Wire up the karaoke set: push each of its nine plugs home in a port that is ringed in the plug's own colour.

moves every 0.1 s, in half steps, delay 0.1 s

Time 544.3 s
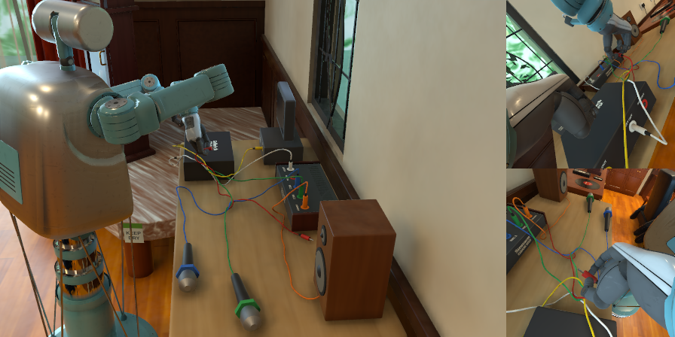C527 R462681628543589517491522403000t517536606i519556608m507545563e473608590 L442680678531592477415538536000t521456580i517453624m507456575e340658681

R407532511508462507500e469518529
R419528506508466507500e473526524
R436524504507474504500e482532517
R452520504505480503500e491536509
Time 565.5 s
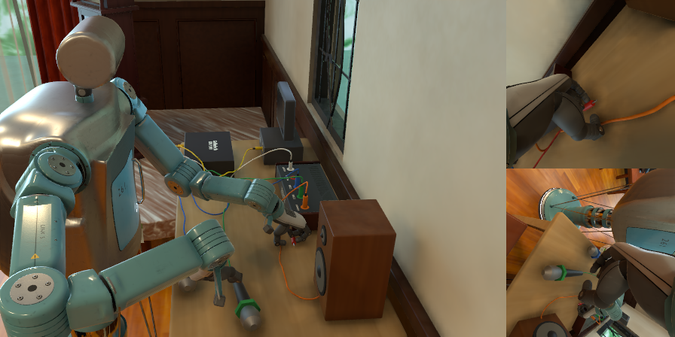C527 R489672455557568546419536546010t517529607i518565607m507543574e424628385 L530716549496599512406500467017t517476606i517430608m506456574e450678579

L500448521473474488500t500497500i500503499e504494548
L498444524473474488500t500498500e501494548
L498454521474476488500t500492498i501508497m500500498e499494540
L498472512t500498500i500501500m499500500e498496524
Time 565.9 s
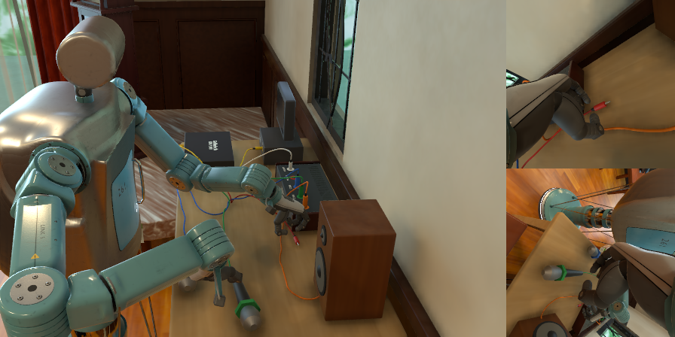C527 R489672455557568546419536546010t517529607i518565607m507543574e424628385 L531707552503600495411501454014t517474606i517433608m506456574e450677586

L500490504495494497500t501496498i501505498m500500499e500498509
Lt500502501i499498501m500500501
Lt501500500i500502500
Lt500502501i500498501
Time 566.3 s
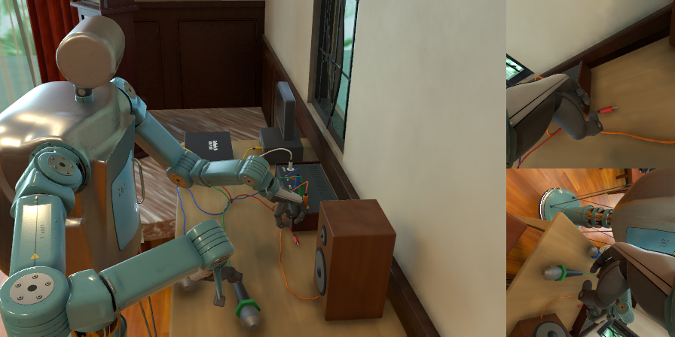C527 R489672455557568546419536546010t517529607i518565607m507543574e424627385 L531704553507599488415500448009t517470605i518436607m506457573e450677589

L504504497500506500500i500499501
L511510497500518500500
L516518495500528500500
L518524496500534500500
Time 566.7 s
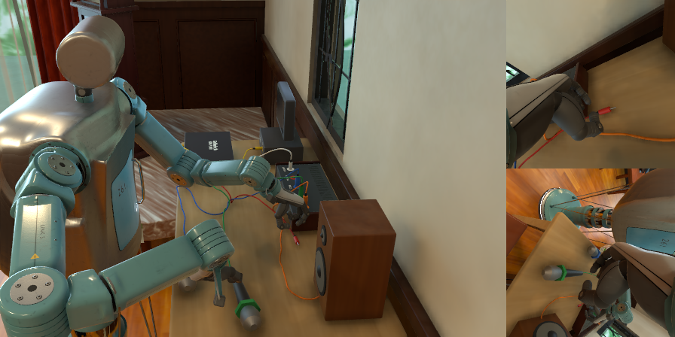C527 R489672455557568546419536546010t517529607i518565607m507543574e424628385 L532705552506599488411500455011t518471606i518435608m506456574e450676590

L515530497500536500500
L511534497500536500500
L507536499500526500500
L503536499498514499500
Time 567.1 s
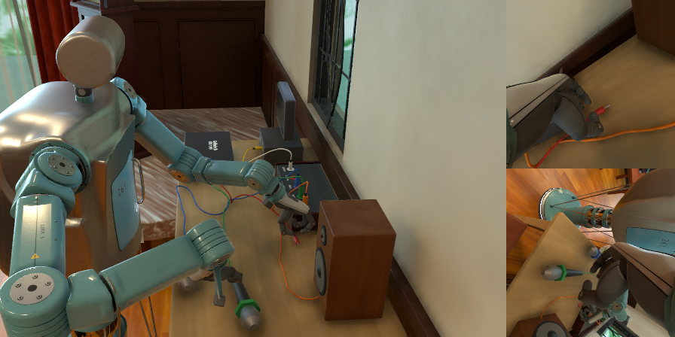C527 R489672455557568546419536546010t517529607i518565607m507543574e424628385 L535713552503599487402500480011t518472606i518435608m506456574e450675595

L501532498t500495500i500505500
L500524500500500500500
L500514500i501505500
Li501505500
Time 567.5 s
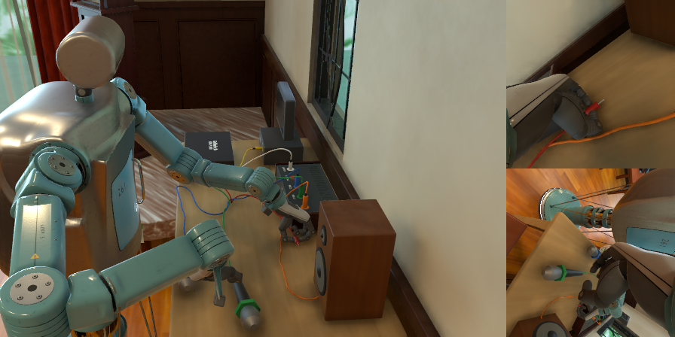C527 R489672455557568546419536546010t517529607i518565607m507543574e424628385 L535717551503599487402500482005t518468606i518439608m506456574e449676595

Lt500499500i501505500
L498504499t500498500i500505500
Lt500498498i500503498m500500499
Lt501492496i501508495m500500497
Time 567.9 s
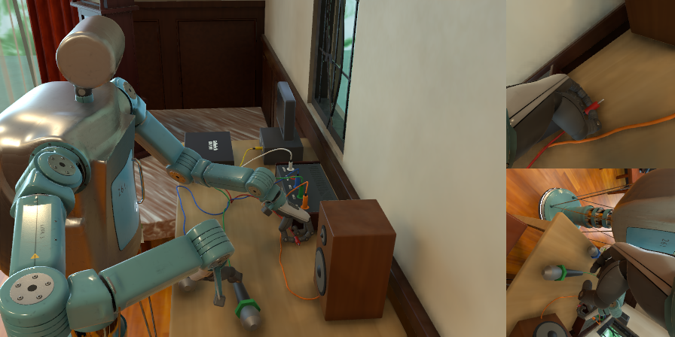C527 R489672455557568546419536546010t517529607i518565607m507543574e424627385 L535717551503599487402500481002t518467606i519443608m506456574e449676595

Lt502488493i503511492
Li502511494m500500497
L500502500t501487494i500512494m500500497
Li498512494m500500497
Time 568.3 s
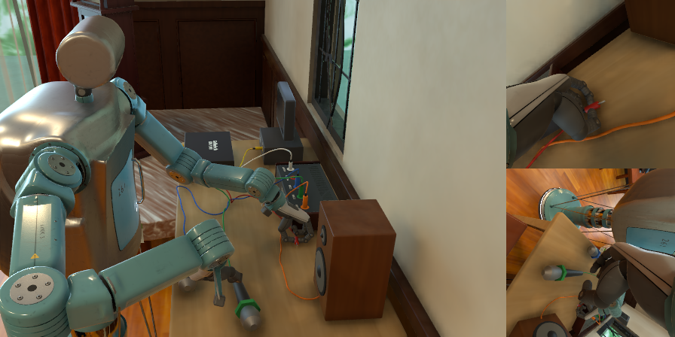C527 R489672455557568546419536546010t517529607i518565607m507543574e424628385 L535718551503599487402500481000t518465604i522444606m506456570e449676595

L497490501t503483492i500516491m500500497
L493472501t504483490i501516490m500500497
L487448502505504496500t504481489i503518489m500500497
L480432503513512493500m500500497
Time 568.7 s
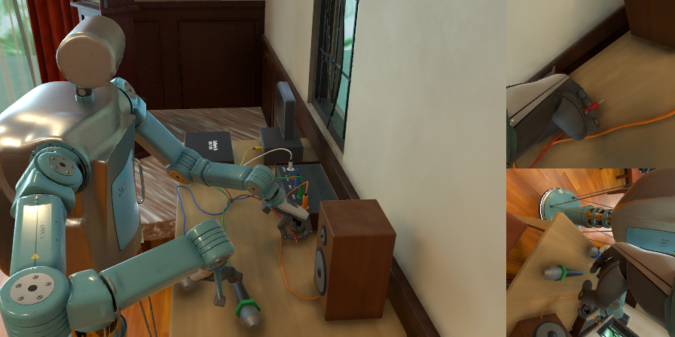C527 R489672455557568546419536546010t517529607i518565607m507543574e424628385 L534714551503599487402500482000t517464605i519444608m506456566e449676595

L472420505525520488500e506484535
L466412509534528484500i504518487m500499498
L460412515537534481500
L456416522540536481500i505519485
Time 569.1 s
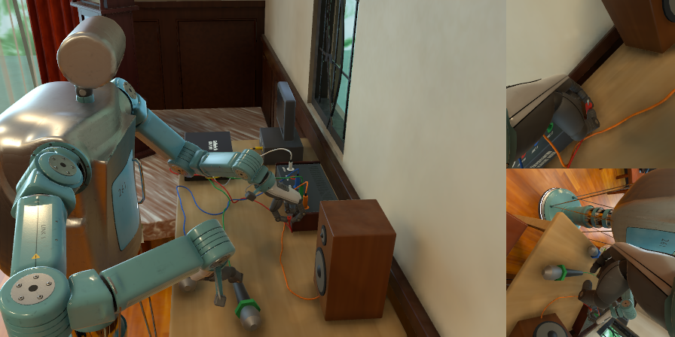C527 R489672455557568546419536546010t517529607i518565607m507543574e424628385 L527696554514599507401514502000t517459604i520449606m506455563e449673604

L455434537542534482500t503485491i503515490
L459444551540534481500
L472462544530526487500t503484491
L488484523515512494500t503483490i504516489
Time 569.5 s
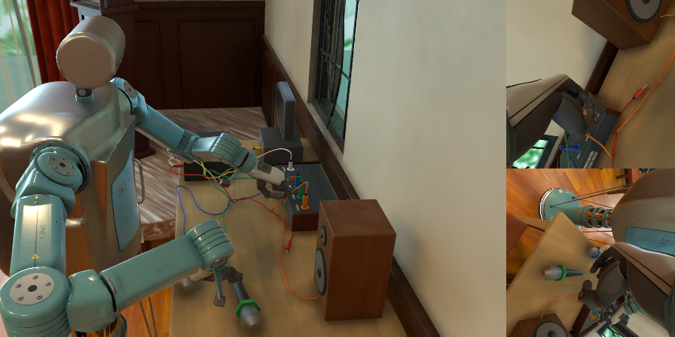C527 R489672455557568546419536546010t517529607i518565607m507543574e424628385 L520684563530592526407523528000t517459604i520450607m506455563e447668614

Li504516488
Lt503482489
L502504496496500503500t503485490i504514489
L507512490492500507500t502495496i502503495m500500503
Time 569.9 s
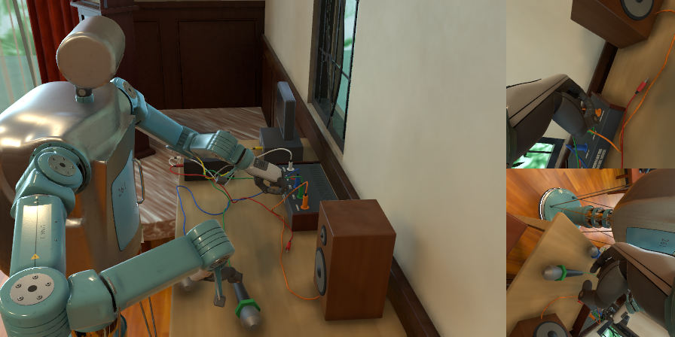C527 R489672455557568546419536546010t517529607i518565607m507543574e424628385 L520683564532591528408523531000t517459605i519450607m506455563e446667618

L514524483487500511500t500508501i499489500m500503506
L520532475481500515500t500515501i499483501m500501509
L525542470475500521500m500501507
L528550470472502523500t500508501i498493501m500499505
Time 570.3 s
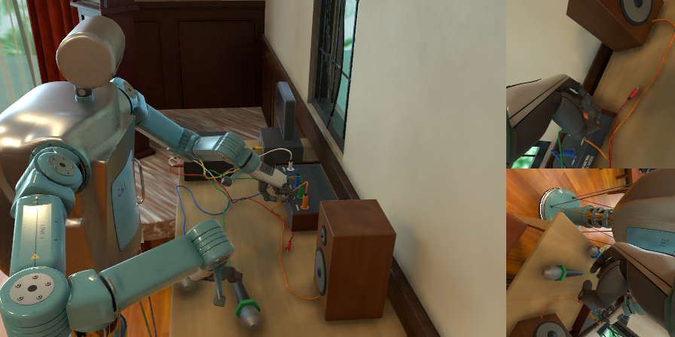C527 R489672455557568546419536546010t517529607i518565607m507543574e424628385 L523689560523596518406517529006t517469606i519437608m506457571e447668615

L528556470471502525500
L526560469471502525500
L524558472472500523500
L520554479473500520500t500499500
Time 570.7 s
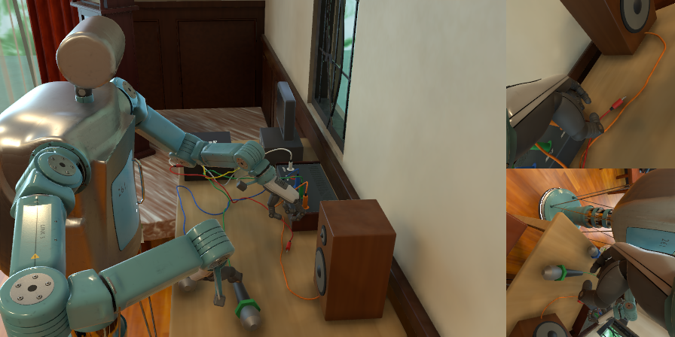C527 R489672455557568546419537546010t517529607i518565607m507543574e424628385 L527701553505600498404505527013t518473606i518433608m506457574e449670610

L516544483481500515500i500501500
L511534488
L507524492t500499500
hold
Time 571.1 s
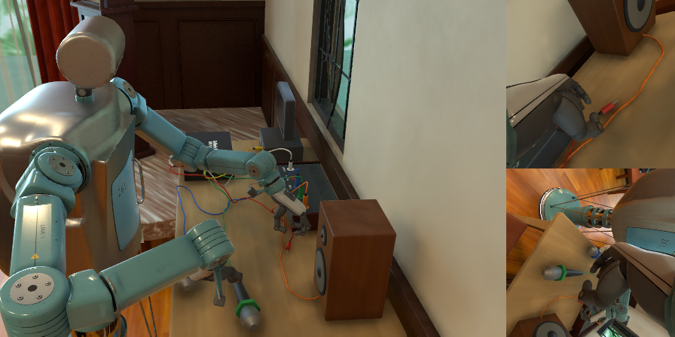C527 R489672455557568546419536546010t517529607i518565607m507543574e424628385 L530709549496599487404500527012t518472606i518434608m506457574e451671605

L499504497
hold
hold
L499504493
